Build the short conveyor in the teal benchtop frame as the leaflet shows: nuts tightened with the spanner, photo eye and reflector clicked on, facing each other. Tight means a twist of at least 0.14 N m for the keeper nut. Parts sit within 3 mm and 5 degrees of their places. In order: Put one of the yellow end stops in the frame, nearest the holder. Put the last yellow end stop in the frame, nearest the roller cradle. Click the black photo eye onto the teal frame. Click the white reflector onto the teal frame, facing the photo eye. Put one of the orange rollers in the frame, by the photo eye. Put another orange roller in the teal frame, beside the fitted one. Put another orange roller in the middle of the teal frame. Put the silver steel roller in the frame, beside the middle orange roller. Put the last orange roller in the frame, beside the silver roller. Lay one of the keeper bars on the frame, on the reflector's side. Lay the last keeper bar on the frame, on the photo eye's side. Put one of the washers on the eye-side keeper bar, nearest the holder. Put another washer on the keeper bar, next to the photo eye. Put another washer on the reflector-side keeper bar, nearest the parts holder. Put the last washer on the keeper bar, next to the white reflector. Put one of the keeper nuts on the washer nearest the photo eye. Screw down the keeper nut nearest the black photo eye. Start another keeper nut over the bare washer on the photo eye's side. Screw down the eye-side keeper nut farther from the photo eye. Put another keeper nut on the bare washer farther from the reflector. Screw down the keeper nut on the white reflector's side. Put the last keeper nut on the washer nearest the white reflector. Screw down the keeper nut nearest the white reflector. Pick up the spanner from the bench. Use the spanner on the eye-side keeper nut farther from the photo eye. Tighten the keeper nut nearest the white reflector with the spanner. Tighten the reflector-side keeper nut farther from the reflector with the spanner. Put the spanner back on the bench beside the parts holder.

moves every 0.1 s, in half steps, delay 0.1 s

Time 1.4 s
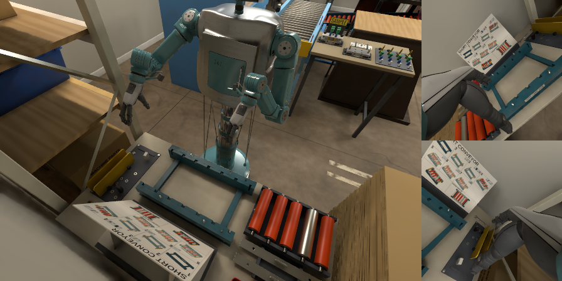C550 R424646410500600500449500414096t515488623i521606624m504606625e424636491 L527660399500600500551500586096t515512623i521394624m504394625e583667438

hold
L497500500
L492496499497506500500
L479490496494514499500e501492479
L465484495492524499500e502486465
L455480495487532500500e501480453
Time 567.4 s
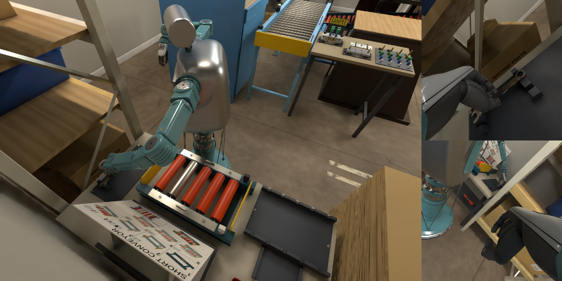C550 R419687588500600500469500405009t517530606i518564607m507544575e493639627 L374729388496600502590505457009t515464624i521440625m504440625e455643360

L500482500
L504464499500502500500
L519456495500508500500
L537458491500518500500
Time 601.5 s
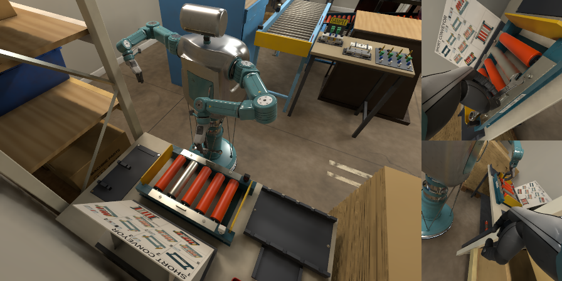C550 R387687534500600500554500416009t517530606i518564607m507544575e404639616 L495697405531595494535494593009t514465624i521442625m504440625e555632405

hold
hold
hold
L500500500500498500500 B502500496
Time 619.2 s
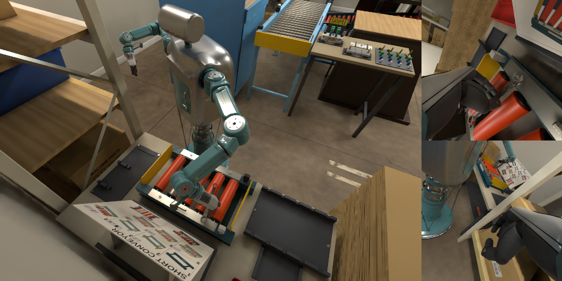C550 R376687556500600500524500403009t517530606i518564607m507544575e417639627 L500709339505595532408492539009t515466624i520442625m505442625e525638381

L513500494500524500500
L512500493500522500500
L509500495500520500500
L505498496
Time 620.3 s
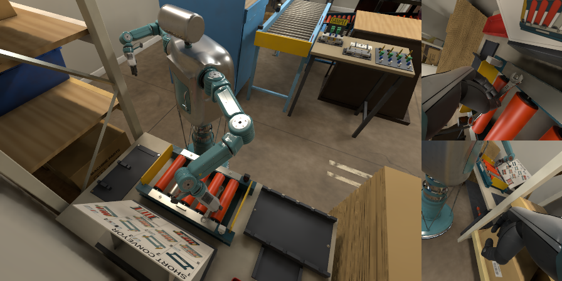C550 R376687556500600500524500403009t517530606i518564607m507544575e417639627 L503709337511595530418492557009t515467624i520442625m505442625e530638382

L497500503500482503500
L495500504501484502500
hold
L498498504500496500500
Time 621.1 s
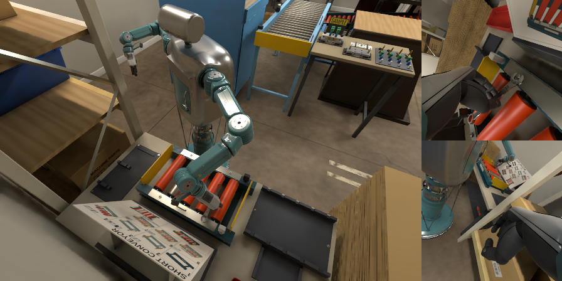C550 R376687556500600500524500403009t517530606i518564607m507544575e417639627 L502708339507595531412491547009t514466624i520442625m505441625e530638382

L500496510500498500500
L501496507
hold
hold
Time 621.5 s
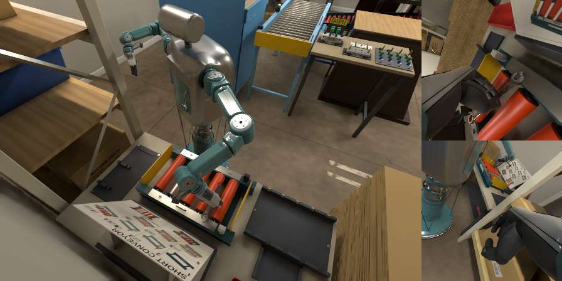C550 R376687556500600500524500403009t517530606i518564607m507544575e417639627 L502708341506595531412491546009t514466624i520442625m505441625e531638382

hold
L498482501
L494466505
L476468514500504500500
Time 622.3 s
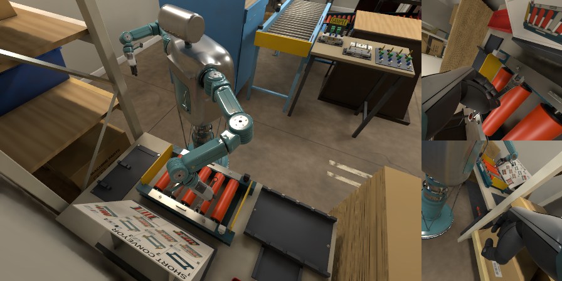C550 R376687556500600500524500403009t517530606i518564607m507544575e417639627 L494701346508595531414491550009t514466624i521442625m504441626e528637381

L423500542500512500500e447492486
L421500543500512500500
L420500541501512502500
L423502542503512500500
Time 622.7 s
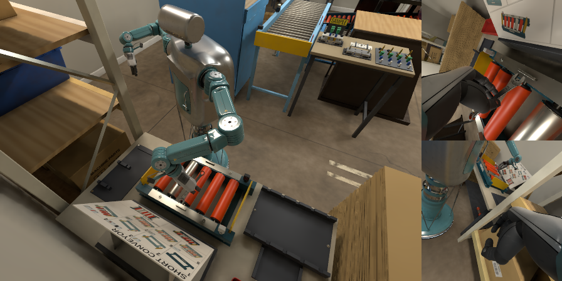C550 R376687556500600500524500403009t517530606i518564607m507544575e417639627 L477701355510595530419491557009t514466624i522442626m504441626e518636379

L423500542502510499500
L427502541500510500500
L435506534501510502500e443492500
L458514521e457486501
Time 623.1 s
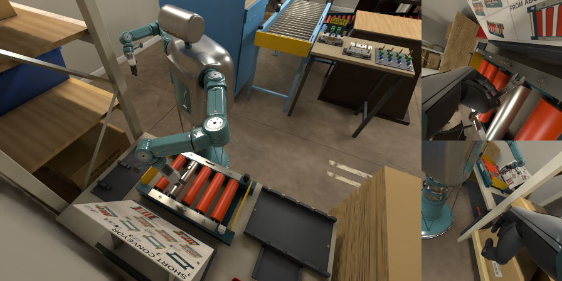C550 R376687556500600500524500403009t517530606i518564607m507544575e417639627 L461702364513595530424491564009t514466624i522442626m504441626e505637378

L480520511500502500500
L494516505
hold
hold
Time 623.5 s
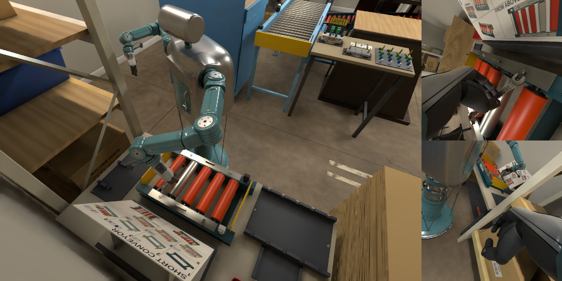C550 R376687556500600500524500403009t517530606i518564607m507544575e417639627 L456705367514595529425490566009t514466624i522442626m504441626e499635378

hold
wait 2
Lt503489497m501504498
hold
hold
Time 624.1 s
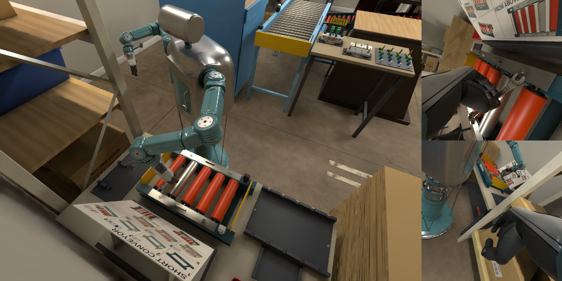C550 R376687556500600500524500403009t517530606i518564607m507544575e417639627 L455705367514595529425490566009t515466624i522442626m504441625e499635378

L499504498497492490500
L496508498493486482500e455498505
L496510498494488487500e463496505
L499508498e484494503
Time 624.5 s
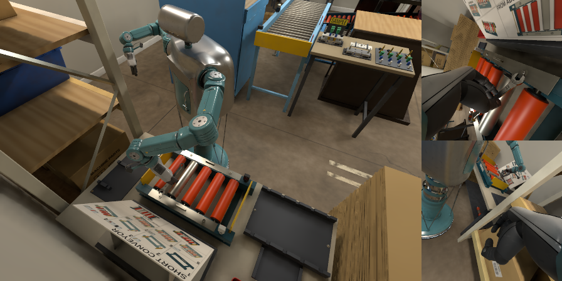C550 R376687556500600500524500403009t517530606i518564607m507544575e417639627 L455706367519594528421498561009t516466624i522442626m505441625e494636378

L503506497
L503504497
L502502496
L503502495500502500500
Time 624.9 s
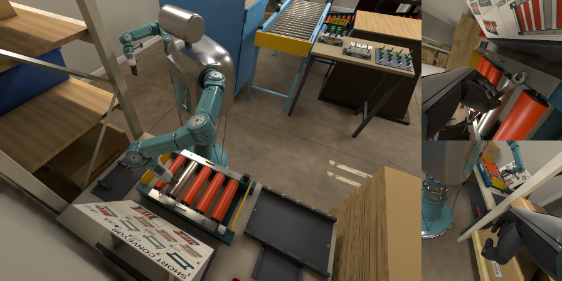C550 R376687556500600500524500403009t517530606i518564607m507544575e417639627 L456707366519594528420499560009t515466624i522442626m505441625e492635379

L505500493500504500500
L508500494500508500500
L508500491500514500500
L510500490500522500500
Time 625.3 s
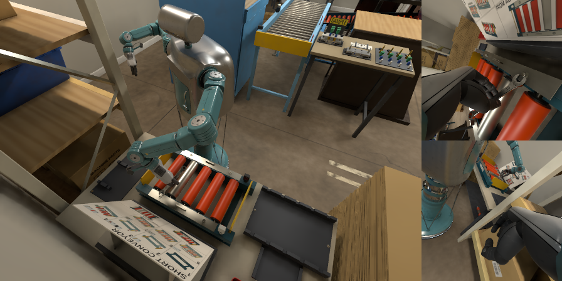C550 R376687556500600500524500403009t517530606i518564607m507544575e417639627 L457708365521594527423499564009t515466624i522442625m505441625e493635379

L511500488500528500500
L511500486500530500500
L510500484500532500500
L510500484500532500500
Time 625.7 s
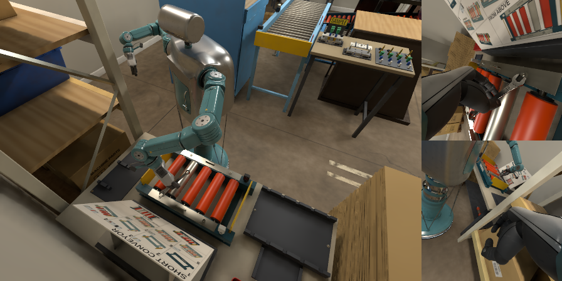C550 R376687556500600500524500403009t517530606i518564607m507544575e417639627 L459708362526594522438499578009t515466624i522442625m505441625e497634378

L507500484500530500500
L506500485498524501500
L504500489498518501500
L501500492500512500500
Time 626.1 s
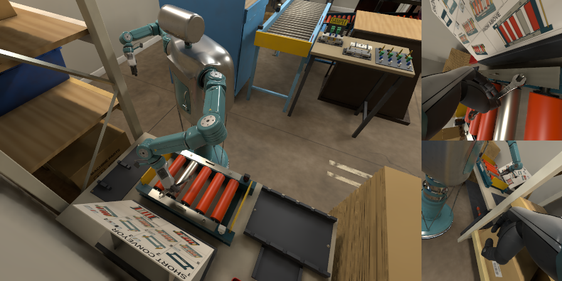C550 R376687556500600500524500403009t517530606i518564607m507544575e417639627 L461708359529594516455499589009t515466624i522442625m505441625e502634378

hold
L496500498
hold
hold
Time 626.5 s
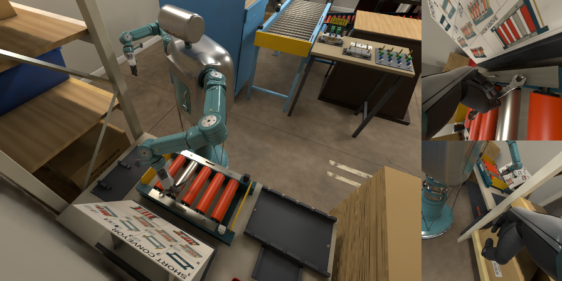C550 R376687556500600500524500403009t517530606i518564607m507544575e417639627 L460708358530594515458499591009t515466624i522442625m505441625e503634378

hold
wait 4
L497502497504496502500
L496504495507492505500
L493504495
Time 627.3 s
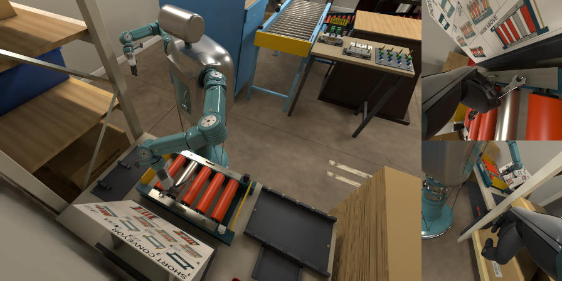C550 R376687556500600500524500403009t517530606i518564607m507544575e417639627 L460708357529594517456497590009t515466624i522442625m505441625e503634378

L493504495
L497502493500508500500
L502500490500516500500
L504500489500522500500
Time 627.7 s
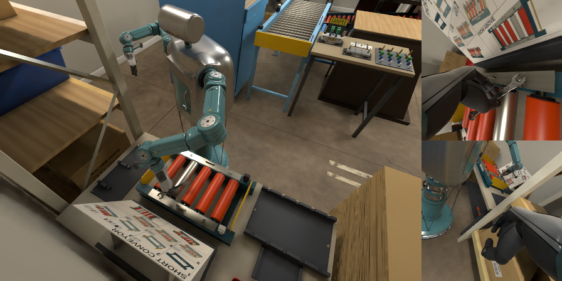C550 R375687556500600500524500403009t517530606i518564607m507544575e417639627 L459709356528594518458495591009t515466624i522442625m505441625e502634378

L504500489500526500500
L504500486500528500500
L503500485500528500500t503489497i499507497
L503500485500528500500
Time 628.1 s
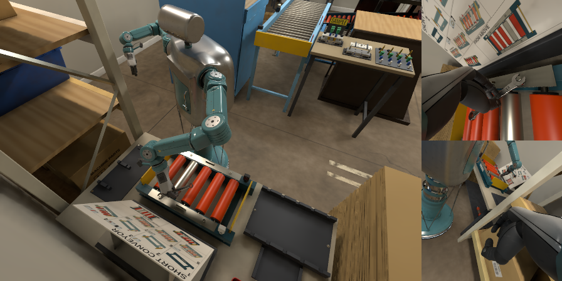C550 R376687556500600500524500403009t517530606i518564607m507544575e417639627 L460709353531594513476495597009t515466624i522442625m505441625e506634378

L501498486500526500500
L500498487500524500500
L500500490500520500500
L501500494500512500500
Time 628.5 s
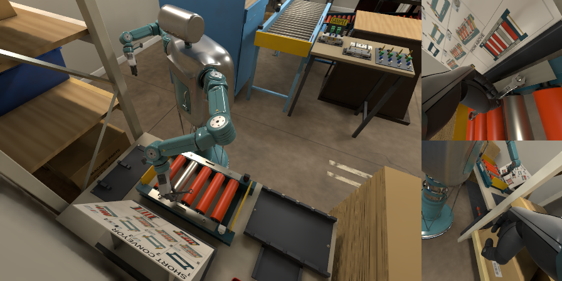C550 R376687556500600500524500403009t517530606i518564607m507544575e417639627 L460709350533594507495495600009t515466625i521443625m505441625e511635378

L500500497
hold
hold
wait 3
L501500494500508500500
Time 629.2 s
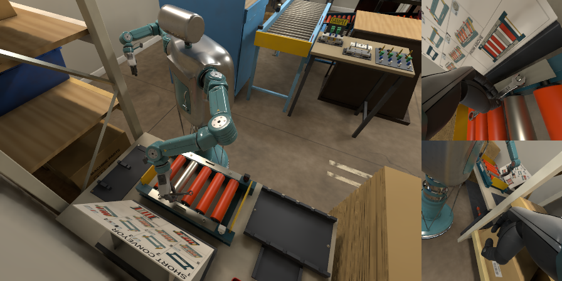C550 R376687556500600500524500403009t517530606i518564607m507544575e417639627 L460709350533594506498495600009t515466625i521443625m505441625e512635378

L500500490500518500500
L498500488500524500500
L498500488500522500500
L498498491498514501500
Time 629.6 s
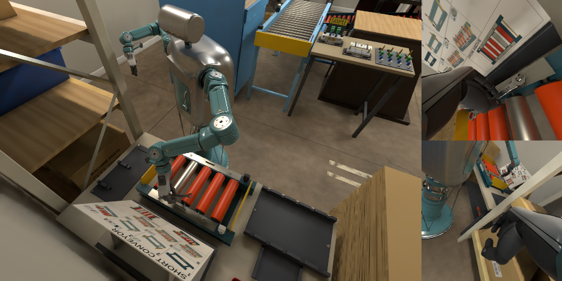C550 R376687556500600500524500403009t517530606i518564607m507544575e417639627 L460709348534594502509495599009t515466625i521443625m505441625e514635378

hold
hold
hold
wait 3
L499500496500508500500
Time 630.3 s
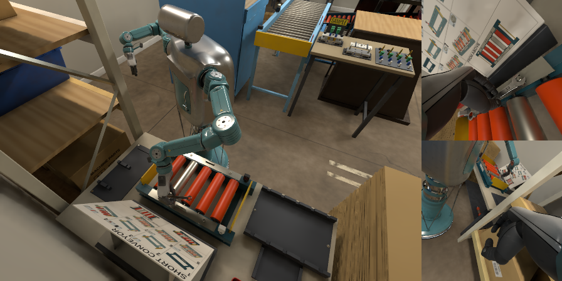C550 R376687556500600500524500403009t517530606i518564607m507544575e417639627 L460709347534594499515495599009t515466625i521443625m505441625e516635378

L498500491500516500500e508494501
L497500490500520500500
L496500488500522500500
L496500488500524500500
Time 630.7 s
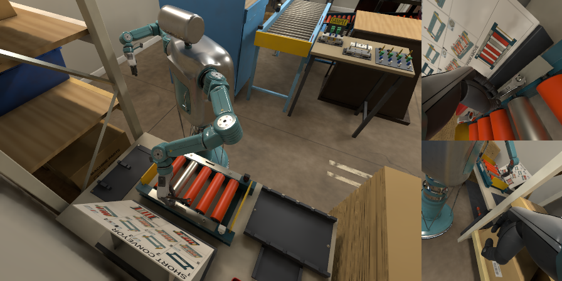C550 R376687556500600500524500403009t517530606i518564607m507544575e417640627 L459709345533594496524495597009t515466625i521443625m505441625e517634379

L496500488500524500500
L494500489500522500500
L495498491500520500500
L498498494
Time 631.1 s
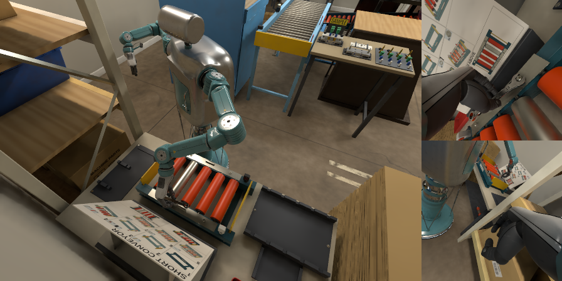C550 R376687556500600500524500403009t517530606i518564607m507544575e418639627 L458709343533594491541495591009t515466625i521443625m505441625e521635379

hold
hold
L500500500500500500500
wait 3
L498500494500508500500
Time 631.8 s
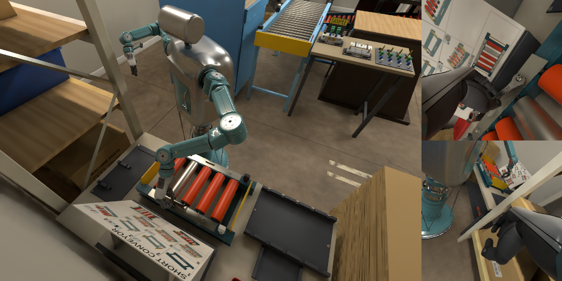C550 R376687556500600500524500403009t517530606i518564607m507544575e417639627 L458709342532594489545495589009t516466625i521443625m505441625e522635380

L495500491500518500500
L492500491501524502500t502488497i499505499
L490500488501526502500
L490500488498526501500
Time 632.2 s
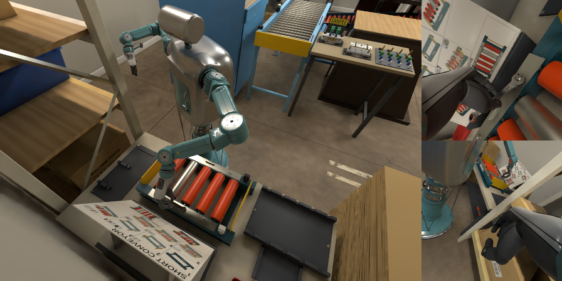C550 R376687556500600500524500403009t517530606i518564607m507544575e417639627 L457709341531594486554494584009t516467625i521443625m505442625e523636380

L490498488498522501500
L494498492500514500500
hold
hold
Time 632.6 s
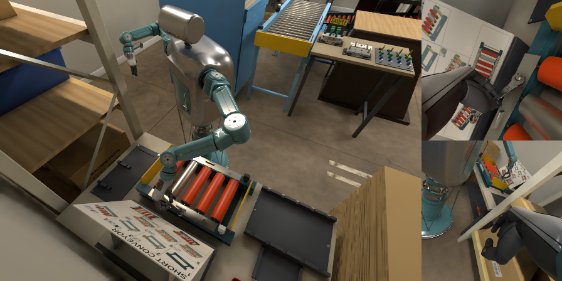C550 R376687556500600500524500403009t517530606i518564607m507544575e417639627 L456709339529594482566494574009t516468625i520443625m505443625e525636381

Lt501487496m500501500
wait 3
L500498500498484501500
L503498503498472504500
L503500503500478503500
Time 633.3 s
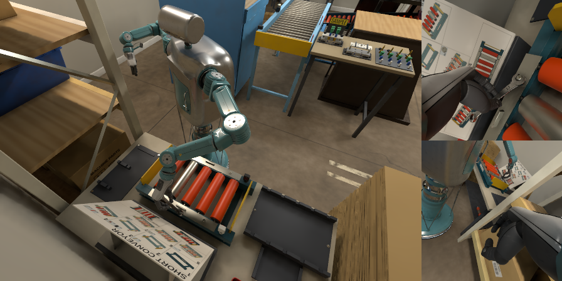C550 R376687556500600500524500403009t517530606i518564607m507544575e417639627 L456709339529594484561495579009t516467625i520443625m505442625e525636380

L501500502500488500500
L504498499t501487496i500505498
L506498498500496500500
L510496497
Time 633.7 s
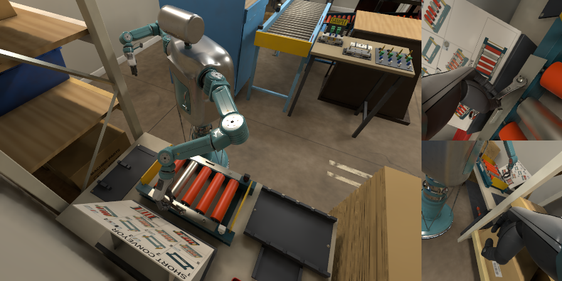C550 R376687556500600500524500403009t517530606i518564607m507544575e418639627 L457709340530594486555495583009t515466625i521443625m505441625e523636380

L510496497
L510496497500498500500
L510496497m500504498
L507496499
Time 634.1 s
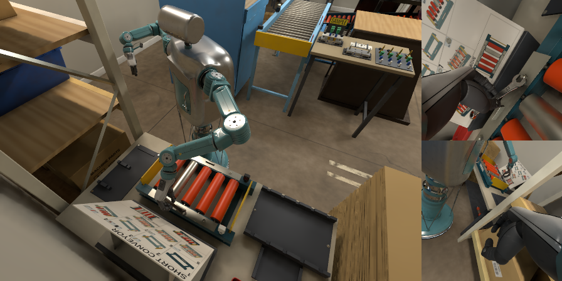C550 R376687556500600500524500403009t517530606i518564607m507544575e417639627 L459708339530594486553495584009t514466624i521442625m505440626e525636380

L504498499
hold
hold
hold
hold
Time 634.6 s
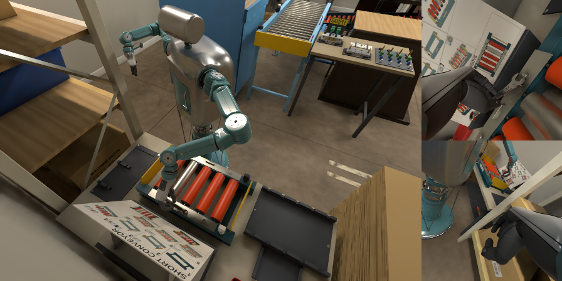C550 R376687556500600500524500403009t517530606i518564607m507544575e417639627 L460708339530594486553495584009t515466624i521442625m505441625e526636381

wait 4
L500496500
L500480500
L501464502500498500500
L506458508501492502500
L514464517502484506500
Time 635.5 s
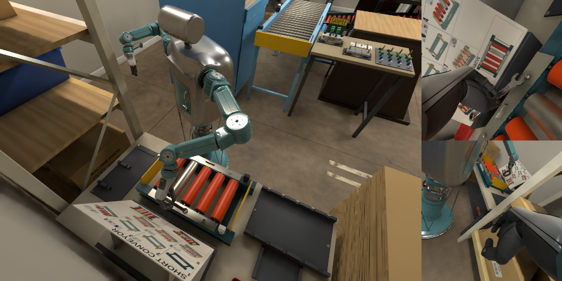C550 R376687556500600500524500403009t517530606i518564607m507544575e417639627 L460704339530594487553495585009t515466624i521442626m505441625e527636381

L523472528505468516500
L533482538507452525500
L538486541504444527500
L540488543501444527500
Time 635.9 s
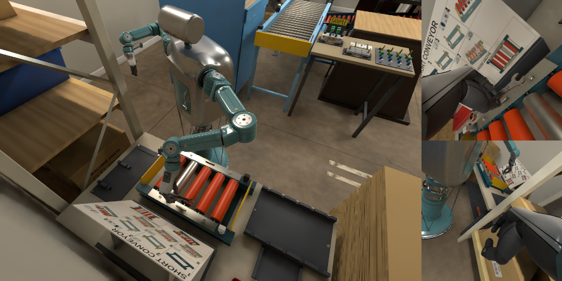C550 R376687556500600500524500403009t517530606i518564607m507544575e417639627 L464698345521598496534497594009t515466624i521442626m505441625e534637383

L533490538499452524500
L525494531499462518500
L516496520500474513500
L510498512499484508500
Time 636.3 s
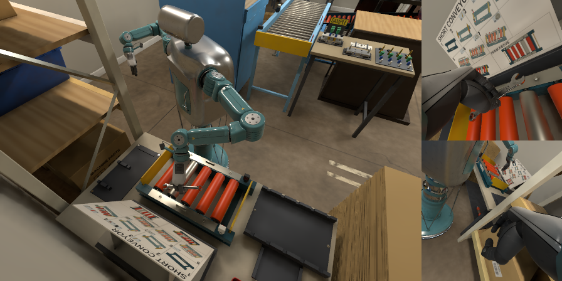C550 R376687556500600500524500403009t517530606i518564607m507544575e417639627 L470696353504600500499500600009t515466624i521442626m505441625e541639387

hold
hold
hold
B500501497
